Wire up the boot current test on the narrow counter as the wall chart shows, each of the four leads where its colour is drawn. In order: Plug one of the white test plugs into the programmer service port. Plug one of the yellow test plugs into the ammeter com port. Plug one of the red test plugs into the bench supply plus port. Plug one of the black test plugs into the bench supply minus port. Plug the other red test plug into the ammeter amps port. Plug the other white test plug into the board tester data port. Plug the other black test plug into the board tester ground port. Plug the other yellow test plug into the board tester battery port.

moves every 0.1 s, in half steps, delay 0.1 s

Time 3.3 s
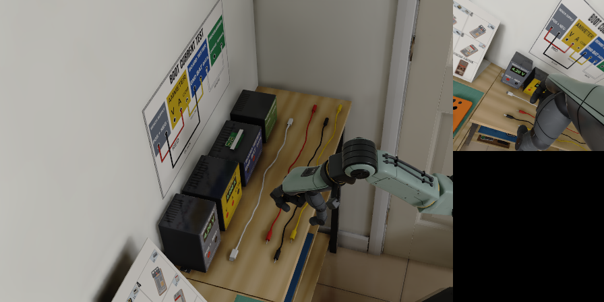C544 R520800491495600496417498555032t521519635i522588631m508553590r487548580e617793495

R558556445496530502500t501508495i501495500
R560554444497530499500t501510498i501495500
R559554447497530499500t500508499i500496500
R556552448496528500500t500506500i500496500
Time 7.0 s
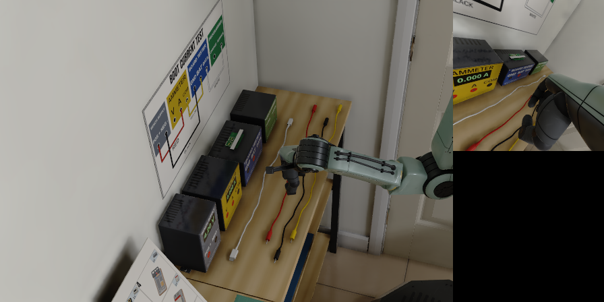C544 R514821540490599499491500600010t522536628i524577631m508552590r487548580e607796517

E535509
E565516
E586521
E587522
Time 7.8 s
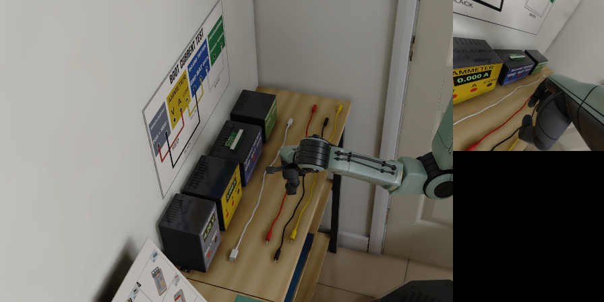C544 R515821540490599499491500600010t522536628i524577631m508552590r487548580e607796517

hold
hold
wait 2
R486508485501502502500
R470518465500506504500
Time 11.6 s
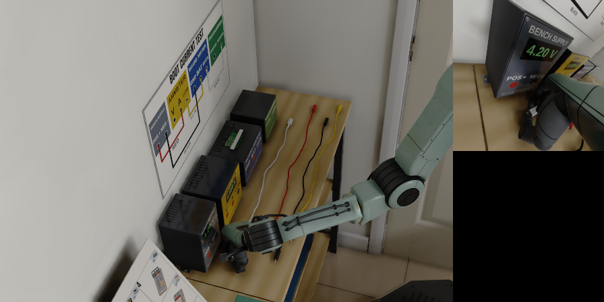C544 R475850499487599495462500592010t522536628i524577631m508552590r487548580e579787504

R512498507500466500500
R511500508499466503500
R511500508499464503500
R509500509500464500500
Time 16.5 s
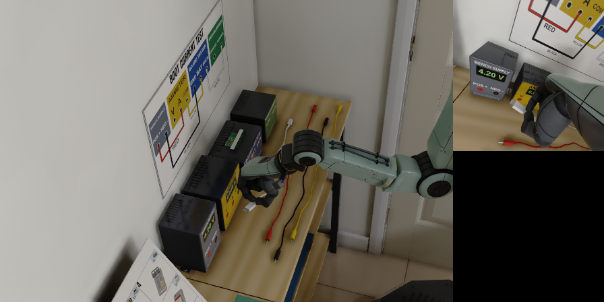C544 R493816523489599488423499564000t522546629i525563631m508554576r487552567e604796518

R543484586500530500500
R544490588500532500500
R544492588500532500500
R544492588500532500500
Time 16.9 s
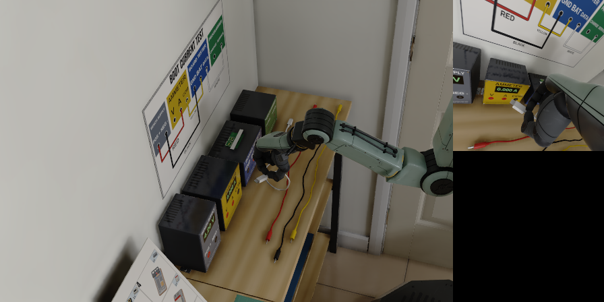C544 R503812542486598489439500579000t522546629i525563631m508554576r487552567e608797520

R542494588500532500500
R540498589500532500500
R539502590501532502500
R535506592501534502500
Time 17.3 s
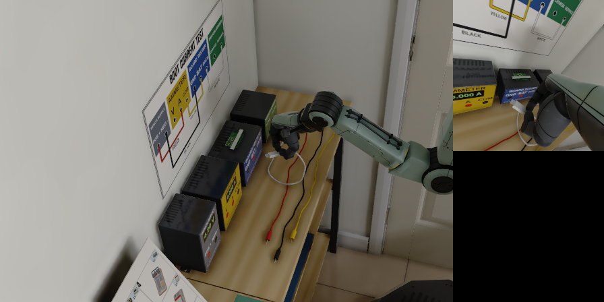C544 R512810561483598492460501591000t522546629i525563631m508554576r487552567e611797522

R533510593503536501500
R529512593503536501500
R527514594501536502500
R527514594501536502500
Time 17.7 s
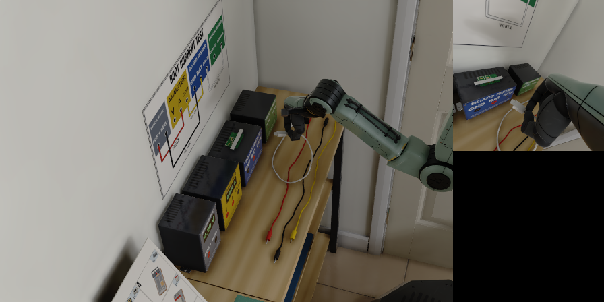C544 R520812584480598497488501599000t522546629i525563631m508554576r487552567e609797525

R527516589503534501500
R527520585503532501500
R522528574503528501500
R518536560502520499500
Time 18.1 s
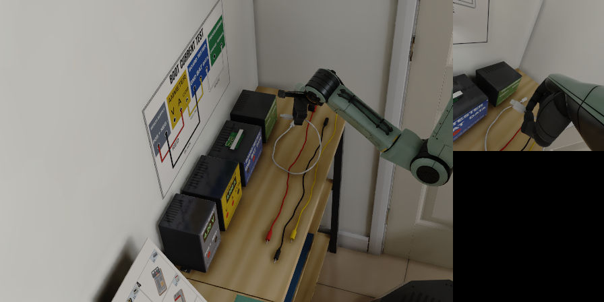C544 R525816601478598501510501599000t522546629i525563631m508554576r487552567e606796529

R514542549502514499500
R513544540503510501500
R510546535501508502500
R511546532501508502500
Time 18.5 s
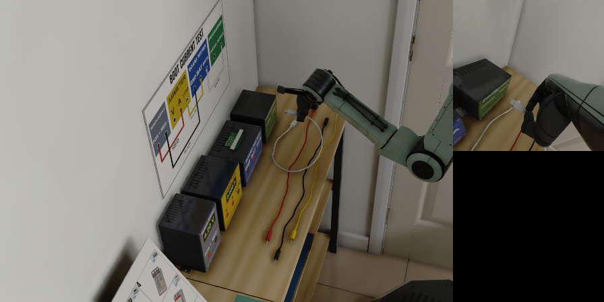C544 R529825613479598504522501598000t522546629i525563631m508554576r487552567e605795531

R509546533503508501500
R509546533502508499500
R508544531500508500500
R508540527501506502500
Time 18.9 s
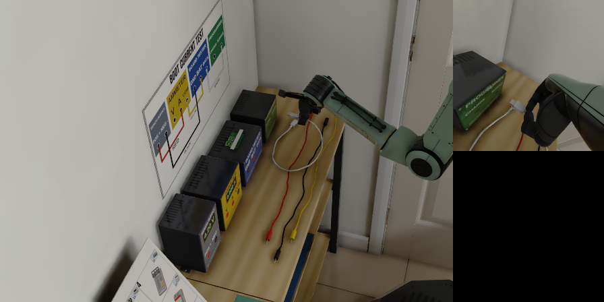C544 R531835620479598505528501596000t522546629i525563631m508554576r487552567e605795533

R507528519503504501500
hold
R501500502
hold
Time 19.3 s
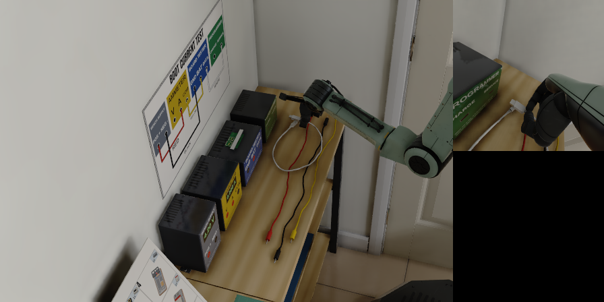C544 R533841625478597507530500595000t522546629i525563631m508554576r487552567e604795534

hold
R492500502499502494500
R482498504499502485500
R470496508500502478500
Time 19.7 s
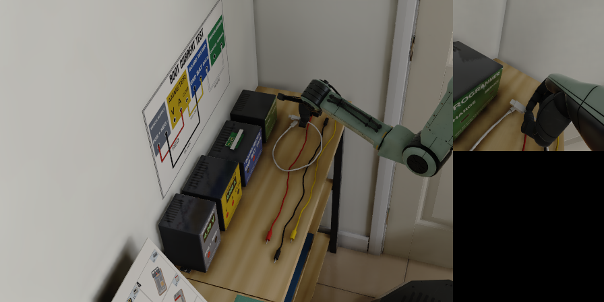C544 R532841625482598507531499595000t522546629i525563631m508554576r487552567e603794535

R464496508500504476500
R462494509499504483500
R469496510499502489500
R483498506
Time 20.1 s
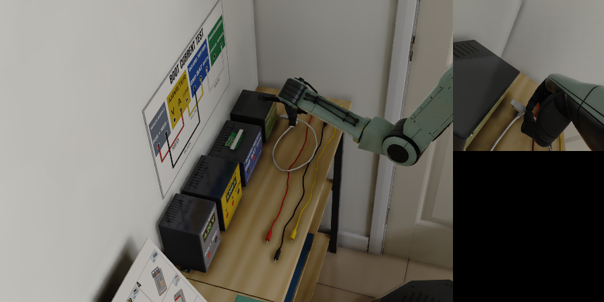C544 R525840627497600507533495594000t522546629i525563631m508554576r487552567e591790542

hold
hold
hold
hold
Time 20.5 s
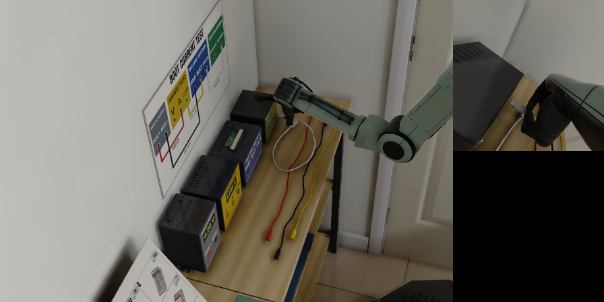C544 R523840627498600507533494594000t522546629i525563631m508554576r487552567e588789543

R495500503500498500500
R490498503
R490498503
R493498503501500502500
R495500503
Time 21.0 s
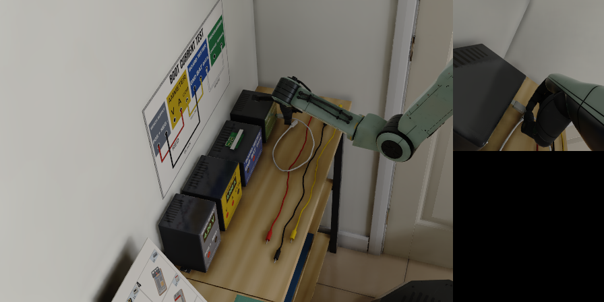C544 R522840628498600507532494594000t522546629i525563631m508554576r487552567e587788544

R496500500
R492498502
R488498503
R486498502
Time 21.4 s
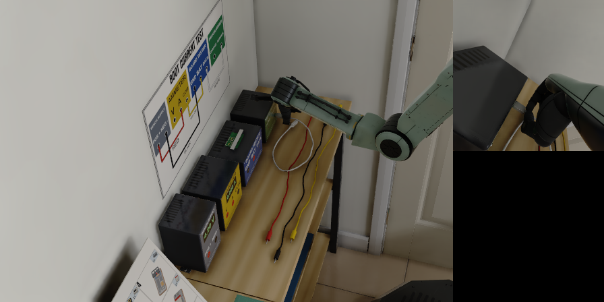C544 R521840628497600507533494594000t522546629i525563631m508554576r487552567e586788544

R482496504
R478494506
R477494507
hold
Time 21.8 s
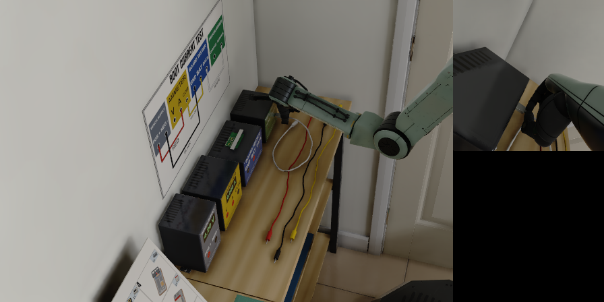C544 R519840629497600507533494594000t522546629i525563631m508554576r487552567e585787545

Ri505477483
hold
hold
hold
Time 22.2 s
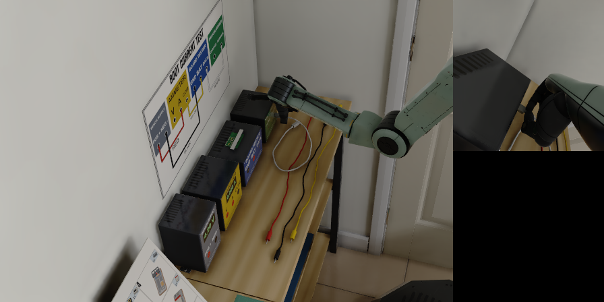C544 R519840629498600507533494594000t521546629i525563631m508554576r487552567e584786546

R492498502t504523485i505479484
R500500500t503514491i503488490m500500502r500499504
R502500499t501499499i500504497m500499505r500499507
Rt501490499i499514499m500499512r500497510
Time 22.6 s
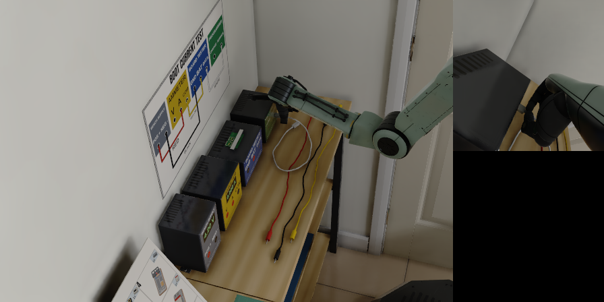C544 R519840629497600507533494594000t522546629i525563631m508554576r487551568e585787545

Rt500488500i498515500r500497508
Rt500490501r500499506
Rt500497501i499503501m500500503r500500503
hold
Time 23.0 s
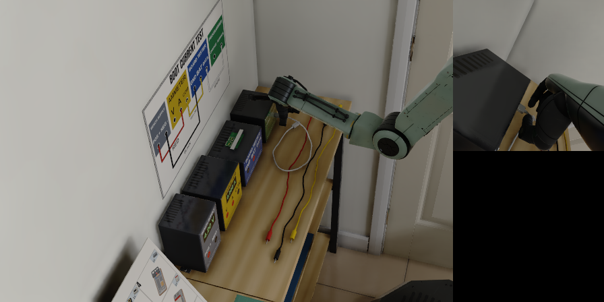C544 R519840629497600507532494594011t522536629i523578630m508553588r487548579e585787545

R502496499t500501500
R513478494
R530460488
R551456476500498500500
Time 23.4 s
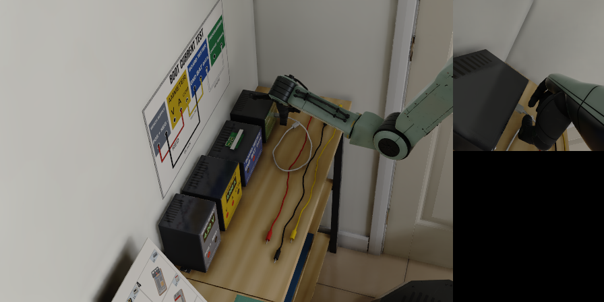C544 R520838628497600507532494594010t522536629i523577631m508552589r487548580e586788544

R565460460498492501500
R549468436498482501500
R522476416498472501500
R502484406498466501500
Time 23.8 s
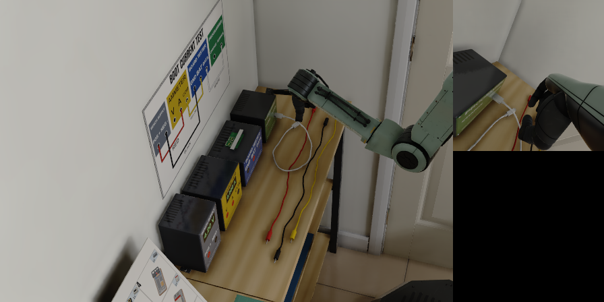C544 R532828617495600506523495597010t522536629i523577631m508552589r487548580e602794533

R492488404498464501500
R489488403497462504500
R490488405497462504500
R490488405496462502500
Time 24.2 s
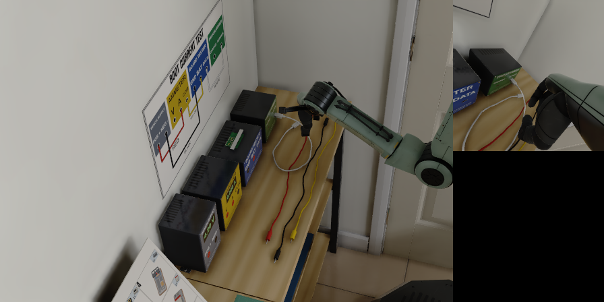C544 R530825598492600504499496600010t522536629i523577631m508552589r487548580e611797525

R489488403496462502500
R489488403496462502500
R489488403496462502500
R488488406495462503500
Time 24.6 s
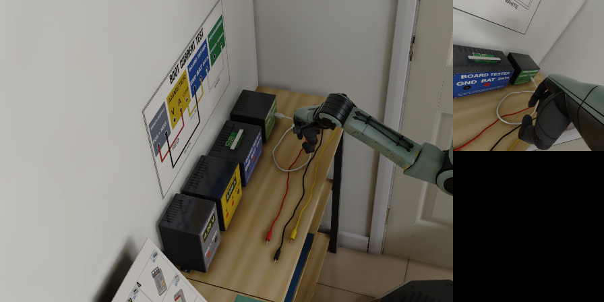C544 R528822577491600501471496596010t522536629i523577631m508552589r487548580e621798519

R490490405495462503500
R490490405494462501500
R488492406494462501500
R489492408496464500500
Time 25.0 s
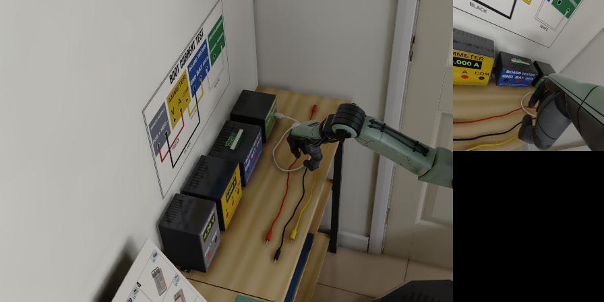C544 R525819553490599495442498582010t522536629i523577631m508552589r487548580e630797517

R488492410496464502500
R489494412495466503500
R489496417494468501500
R492496433496474500500
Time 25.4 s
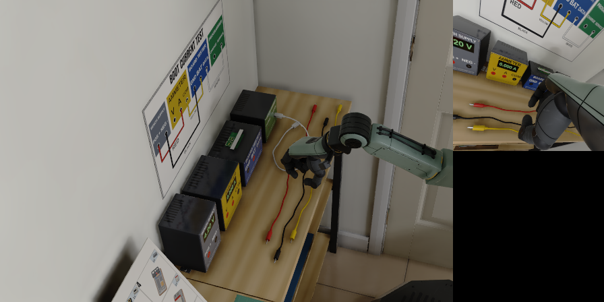C544 R523817536491599492425499566010t522536629i523577631m508552589r487548580e632797518

R495498452496480500500
R497500475
R498500492498496501500
hold
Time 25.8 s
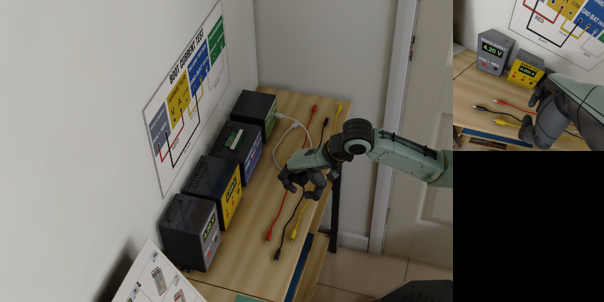C544 R522817525493599488416500555010t522536629i523577631m508552589r487548580e632797519

hold
R500504500
R500516500e498516501
R500532500e497534499
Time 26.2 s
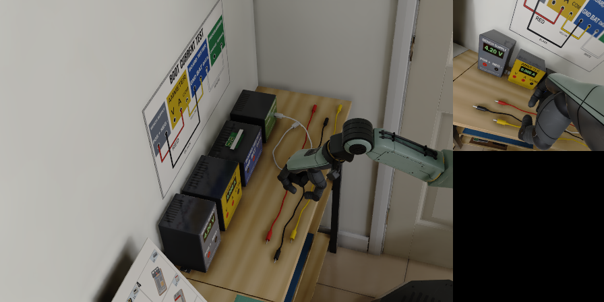C544 R522817525492599488416500554010t522536629i523577631m508552589r487548580e632797519

R500544500e500542500
R500552500e504540500
R500550500e503540501
R500542500e500540500
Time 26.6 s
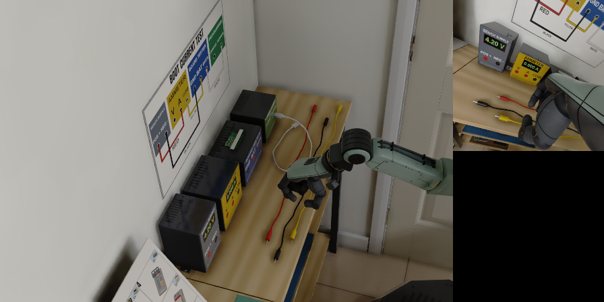C544 R522827525493599488416500554010t522536629i523577631m508552589r487548580e633805519

R500536500e497540499
R500536500e497540499
R498534501e496540500
R500524500e491538500
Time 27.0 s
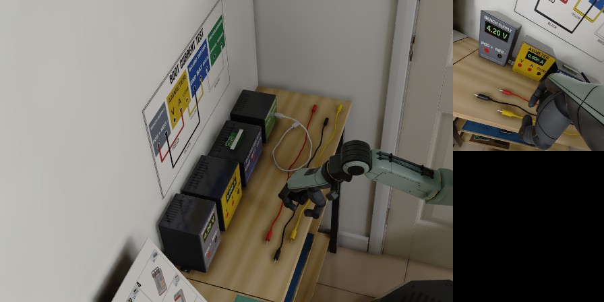C544 R522836525492599488416500554010t522536629i523577631m508552589r487548580e633814519

hold
hold
hold
R500502500
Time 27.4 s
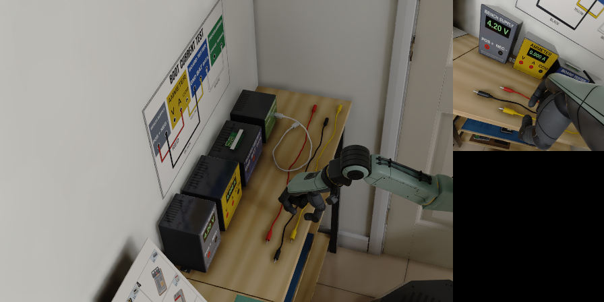C544 R522839525492599488416500554010t522536629i523577631m508552589r487548580e632819519

hold
R498504496
R490514483
R480524472
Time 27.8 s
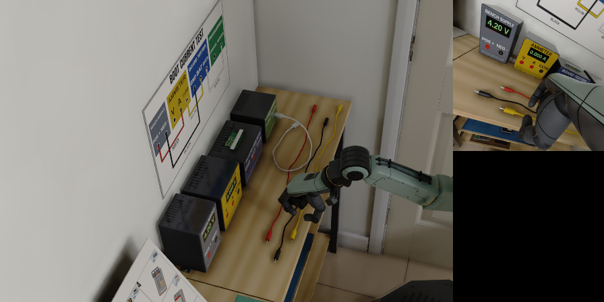C544 R522839524492599488416500554010t522536629i523577631m508552589r487548580e632819519

R478530468500498500500
R482534476
R492532488
R500526496500500500500
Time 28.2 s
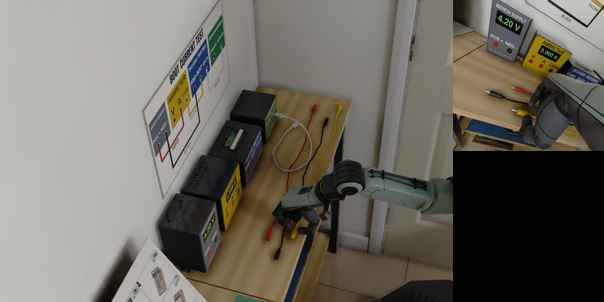C544 R517846518493599488415500553010t522536629i523577631m508552589r487548580e630819519

R505520497
R507516497
hold
hold
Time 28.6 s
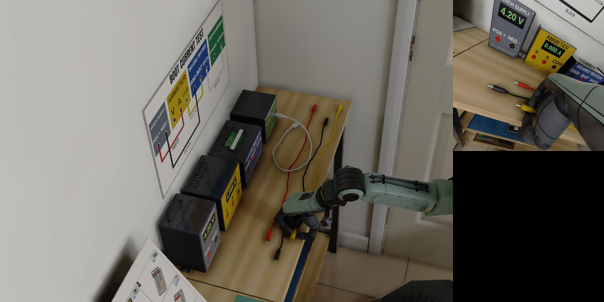C544 R518850517493599488416500553010t522536629i523577631m508552589r487548580e632819520

hold
hold
hold
Rt500502500i501496500
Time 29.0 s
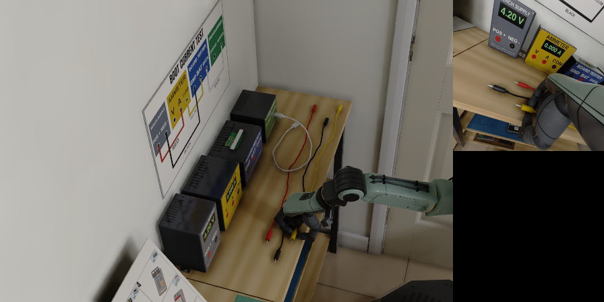C544 R519850517493599488416500554010t522536629i523577631m508552589r487548580e633819520

R501502502t500504500i501495500
Ri501495500
R500502500i500495500
Ri500495500
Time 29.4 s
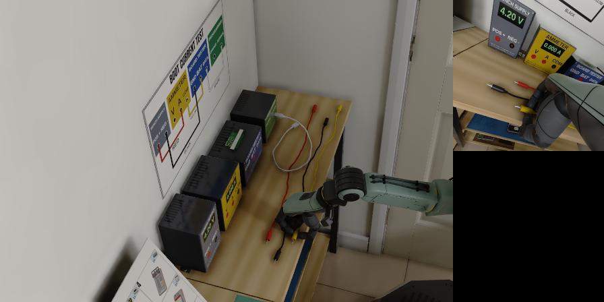C544 R519850518493599488416500554004t522539629i524573631m508552589r487548580e633819520

Rt500501500i501495500
Rt500503500i501495500
Rt500504500i500498500
Rt500502499i500497499r500500499
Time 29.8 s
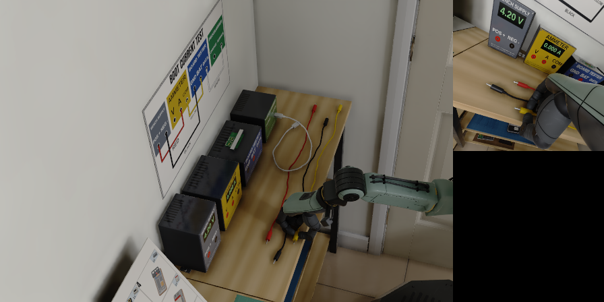C544 R519850518493599488416500554000t522541629i525568631m508552589r487548580e633819520

R500502500t501506497i501493496m500500497r500500497
Rt501509496i502490495m500500496r500500496
R500500500t501509496
Rm500500496r500500497
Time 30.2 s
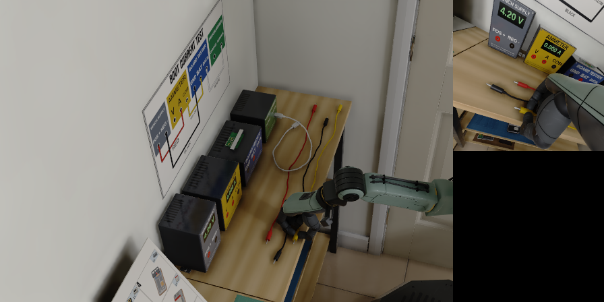C544 R518850518493599488416500554000t522542628i525567631m508552586r487549577e633819520

Rm500500496r500500497
Rt501509496m500500496r500500497
Rm500500496r500501497
Rm500500496r500501497
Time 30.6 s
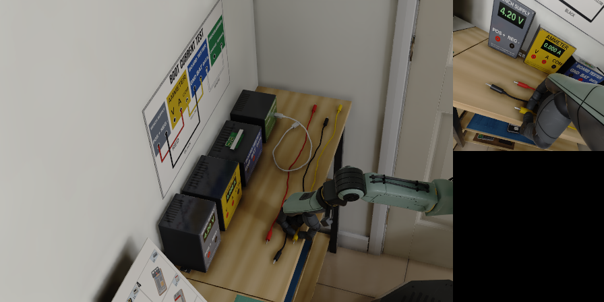C544 R519850518493599488416500554000t522542628i525567631m508552581r487549573e633819520

R500498500
R500486500i502491495m500501497r500501497e500484500
R500470500e500468500
R500456500e500460500
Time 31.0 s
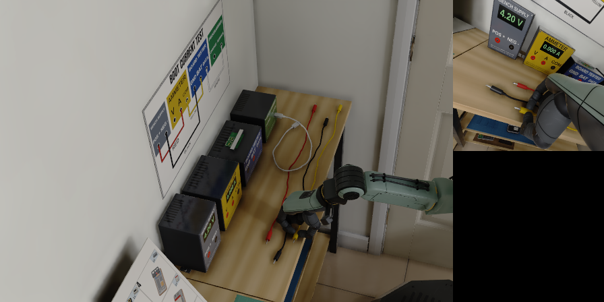C544 R519848518493599488416500554000t522542629i526567631m508553577r487550570e633818520

R500448500m500501499r500501498e496460500
R500454500e497460499
R500462500e500460500
R500462500e500460500
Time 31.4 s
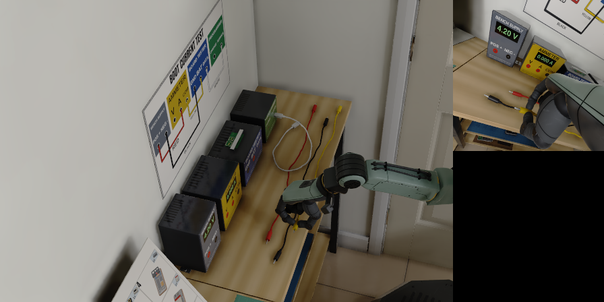C544 R519838518493599488416500554000t522542629i526566631m508554576r487551567e632809520

R500462500e500460500
R500462500e502460499
R500470500e504460500
R500484500e504472500
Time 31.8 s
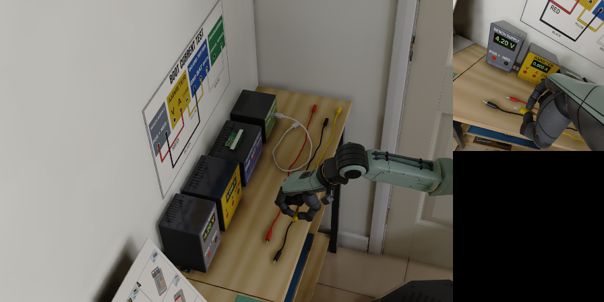C544 R518829518493599488416500554000t522542629i526566631m508554576r487551567e632800520

hold
hold
hold
hold
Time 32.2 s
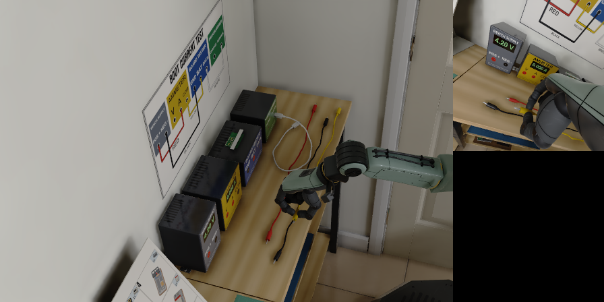C544 R519828518493599488416500554000t522542629i526566631m508554576r487551567e633797520

R495502509500512500500
R489504519498526501500t502515493i502486492m500499501r500500501
R484504523499532503500t503522487i503479486
R483504526499534503500t503523486i505478485
